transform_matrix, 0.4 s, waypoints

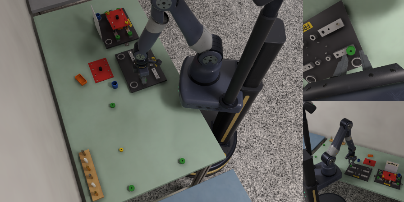R 372 17 889, 0 0 -100, -38 93 0, 34. Base. Camera 214 857 2134, 6 -49 -87, -99 -12 -1
matrix: -0.926 -0.377 0.004 0.372 -0.377 0.926 0.001 0.017 -0.004 -0.001 -1.000 0.889; gripper: 0.034
base: 0.000 0.000 0.000

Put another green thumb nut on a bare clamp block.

matrix: -0.441 -0.897 0.006 0.411 -0.897 0.441 -0.006 0.059 0.003 -0.008 -1.000 0.895; gripper: 0.038
